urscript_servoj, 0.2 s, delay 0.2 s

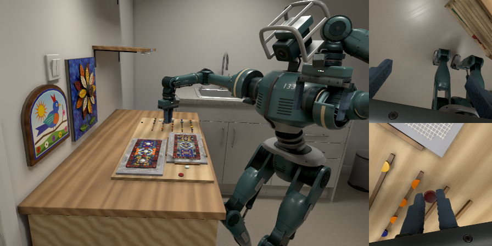R joints 24 92 -27 108 -89 87 -87, 358 -473 68, 0 0 -100, 97 23 0, 18. L joints 130 65 -91 113 -58 115 -125, 329 292 307, 0 0 -100, 0 -100 0, 110. Torso joints 337. Base. Camera 995 629 449, -54 -79 -29, -84 55 5
servoj([0.4269, 1.6052, -0.4694, 1.8769, -1.5547, 1.5238, -1.5103]) # right
rq_move(213) # right
servoj([2.2751, 1.1361, -1.5806, 1.9750, -1.0131, 2.0107, -2.1761]) # left
rq_move(0) # left
set_torso([0.337])
set_base([0.000, 0.000, 0.0000])

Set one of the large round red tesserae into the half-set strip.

servoj([0.5717, 1.3002, -0.4571, 2.0552, -1.7137, 1.7933, -1.1985]) # right
rq_move(255) # right
